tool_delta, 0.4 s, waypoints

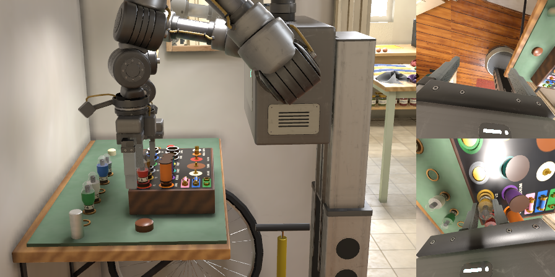R -188 506 1481, 0 100 0, 100 0 0, 31. L -151 370 1022, 0 100 0, -1 0 100, 110. Base. Camera 644, 0 29 96, 100 2 0

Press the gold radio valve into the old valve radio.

R501500513500500500490 L500500500 B500500500
